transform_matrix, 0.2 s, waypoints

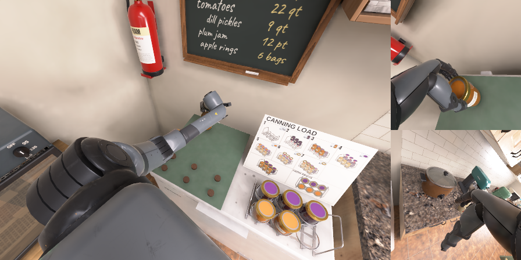R 430 -499 443, 2 -1 -100, 82 -57 2, 96, tips 17 -13 122, 29 106 123, 6 107 125, -18 107 121. L 663 423 124, 0 0 -100, -62 -78 0, 64, tips 17 -6 123, 27 -86 124, 6 -87 124, -14 -43 56. Base. Camera 111 52 740, 50 43 -75, 65 -76 0
right matrix: 0.574 0.818 0.017 0.430 0.819 -0.574 -0.015 -0.499 -0.002 0.023 -1.000 0.443; gripper: 0.096; thumb: 0.017 -0.013 0.122; index: 0.029 0.106 0.123; middle: 0.006 0.107 0.125; ring: -0.018 0.107 0.121
left matrix: 0.783 -0.622 0.000 0.663 -0.622 -0.783 0.004 0.423 -0.003 -0.003 -1.000 0.124; gripper: 0.064; thumb: 0.017 -0.006 0.123; index: 0.027 -0.086 0.124; middle: 0.006 -0.087 0.124; ring: -0.014 -0.043 0.056
base: 0.000 0.000 0.000

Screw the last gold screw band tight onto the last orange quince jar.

right matrix: 0.574 0.818 0.018 0.429 0.819 -0.574 -0.014 -0.500 -0.001 0.023 -1.000 0.443
left matrix: 0.943 -0.333 -0.008 0.654 -0.333 -0.943 0.003 0.407 -0.008 0.000 -1.000 0.126; gripper: 0.050; thumb: 0.019 -0.041 0.118; index: 0.026 -0.069 0.123; middle: 0.006 -0.071 0.121; ring: -0.013 -0.043 0.056
